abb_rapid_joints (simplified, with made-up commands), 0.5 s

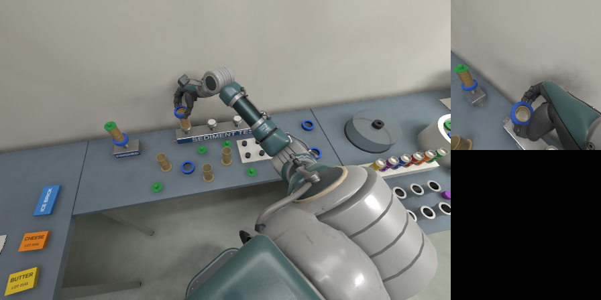R joints 22 32 -6 91 49 -66 21, 617 -240 173, 8 46 -88, 99 -13 3, 46, tips 15 11 124, 24 73 126, 7 73 125, -10 43 56, -22 42 51. Torso joints 762. Base. Head -38 58. Camera 108 -47 710, 42 -33 -85, -62 -78 0
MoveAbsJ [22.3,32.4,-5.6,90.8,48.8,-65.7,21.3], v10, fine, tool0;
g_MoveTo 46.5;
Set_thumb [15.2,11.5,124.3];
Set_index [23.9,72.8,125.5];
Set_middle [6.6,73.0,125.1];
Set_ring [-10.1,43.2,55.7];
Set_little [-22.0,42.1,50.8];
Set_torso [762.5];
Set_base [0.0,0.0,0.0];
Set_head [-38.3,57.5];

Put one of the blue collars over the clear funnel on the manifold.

MoveAbsJ [22.7,32.5,-7.2,91.1,45.7,-66.0,21.9], v20, fine, tool0;
g_MoveTo 31.6;
Set_thumb [17.2,30.5,122.3];
Set_index [22.7,62.4,123.5];
Set_middle [6.4,64.7,122.9];
Set_ring [-10.2,43.4,55.6];
Set_little [-21.7,42.1,50.7];
Set_base [-0.1,0.1,0.0];
